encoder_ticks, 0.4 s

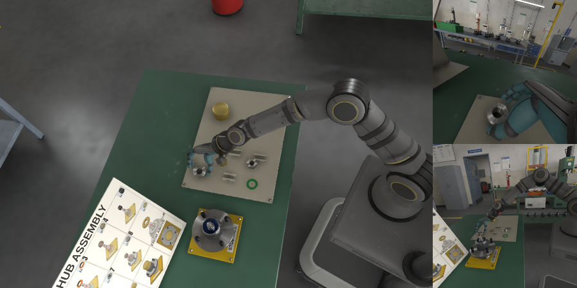R joints 11 48 31 88 14 7 0, 618 197 26, 0 53 -85, 100 0 0, 54, tips 13 6 104, 20 73 106, 5 73 105. Torso joints 526. Base. Camera 201 484 1059, 35 -33 -88, -84 -52 -14
2178,2592,2396,3048,2208,2126,2043,54,13,6,104,20,73,106,5,73,105,526,0,0,2048

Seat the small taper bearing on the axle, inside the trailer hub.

2175,2605,2396,3046,2206,2116,2040,53,13,8,104,20,72,106,5,71,105,526,0,0,2048
